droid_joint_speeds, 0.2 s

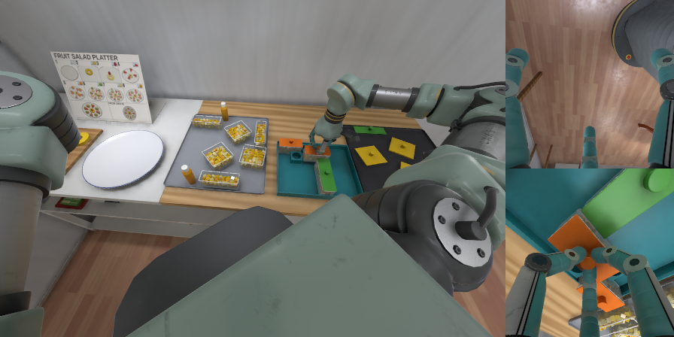R joints 109 90 -121 115 -125 95 103, 337 -499 86, 1 -3 -100, 26 96 -2, 9, tips 0 -13 146, 9 5 145, -13 7 146. L joints 98 -19 69 131 23 128 108, 300 378 274, 0 0 -100, 0 -100 0, 142, tips 0 82 147, 71 -41 147, -71 -41 147. Torso joints 379. Base. Head -31 54. Camera 87 -40 584, 50 -30 -81, -52 -85 0

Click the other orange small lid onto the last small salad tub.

[-0.13, -0.05, -0.06, -0.04, 0.04, -0.24, 0.12, 0.93, 0.000, 0.000, 0.000, 0.000, 0.000, 0.000, 0.000, 0.000, 0.000, 0.00, 0.00, 0.00, 0.00, 0.00, 0.00, 0.00, 0.00, 0.000, 0.000, 0.000, 0.000, 0.000, 0.000, 0.000, 0.000, 0.000, 0.000, 0.000, 0.000, 0.00, 0.00, 0.00]
